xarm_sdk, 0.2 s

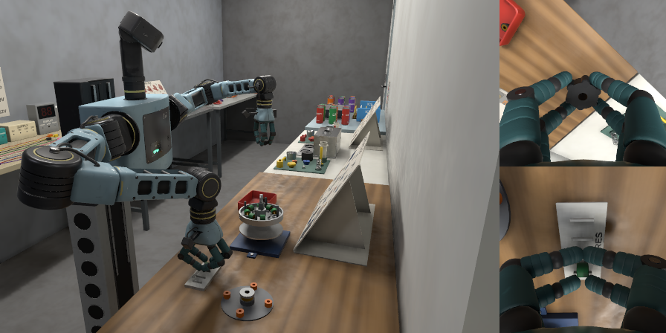R 337 -293 16, 0 0 -100, -99 17 0, 0, tips 19 -7 110, 19 7 109, -19 10 109, -19 -10 109. L 397 367 183, 0 0 -100, -49 87 0, 18, tips 19 15 129, 19 -20 131, -19 -14 129, -19 20 131. Base. Camera 570 -1043 517, -15 94 -30, 99 16 0
right.set_servo_cartesian([337.1, -293.4, 15.6, 179.9, 0.2, -99.6])
right.set_gripper_position(0)
right.move_thumb(18.6, -6.6, 109.5)
right.move_index(18.6, 7.0, 109.4)
right.move_middle(-18.6, 9.9, 109.3)
right.move_ring(-18.6, -10.3, 109.4)
left.set_servo_cartesian([396.7, 367.2, 183.2, -179.9, -0.1, -150.9])
left.set_gripper_position(140)
left.move_thumb(19.2, 14.8, 128.9)
left.move_index(18.6, -19.8, 130.6)
left.move_middle(-18.6, -14.5, 129.3)
left.move_ring(-18.6, 20.0, 130.6)
base.move(0.0, 0.0, 0.0)

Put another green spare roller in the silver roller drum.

right.set_servo_cartesian([337.4, -293.7, 29.9, 179.9, 0.1, -99.6])
right.move_thumb(18.6, -6.7, 108.5)
right.move_index(18.6, 6.1, 107.3)
right.move_middle(-18.6, 7.0, 107.7)
right.move_ring(-18.6, -7.1, 107.8)
left.set_servo_cartesian([396.9, 367.2, 183.3, -179.9, -0.2, -150.9])
left.set_gripper_position(26)
left.move_thumb(19.3, 13.8, 128.3)
left.move_index(17.6, -12.7, 128.5)
left.move_middle(-19.6, -12.8, 128.7)
left.move_ring(-19.6, 11.9, 127.8)
base.move(-0.1, 0.1, 0.0)
